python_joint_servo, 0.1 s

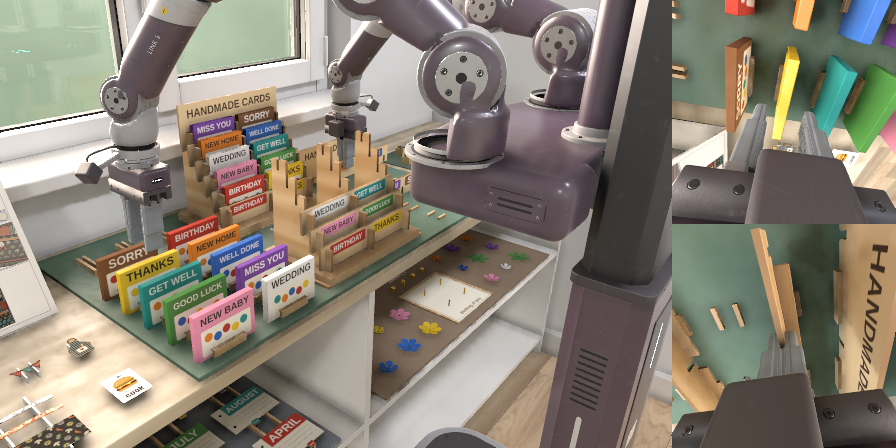R joints 2 71 1 67 -3 41 -90, 579 -215 827, 0 -4 -100, 100 0 0, 4. L joints 29 48 16 80 -3 35 -116, 466 422 885, 0 3 -100, -100 -1 0, 36. Torso joints 742. Base. Camera -298 857 1289, 59 -69 -42, -76 -65 1
right.servo_j([0.035, 1.240, 0.017, 1.165, -0.055, 0.718, -1.564])
right.gripper.move(0.004)
left.servo_j([0.510, 0.839, 0.275, 1.405, -0.050, 0.603, -2.031])
left.gripper.move(0.036)
torso.move(0.742)
base.move(0.000, 0.000, 0.000)

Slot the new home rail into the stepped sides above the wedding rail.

right.servo_j([0.034, 1.107, 0.032, 1.277, -0.055, 0.727, -1.563])
right.gripper.move(0.000)
left.servo_j([0.510, 0.838, 0.276, 1.406, -0.050, 0.602, -2.032])
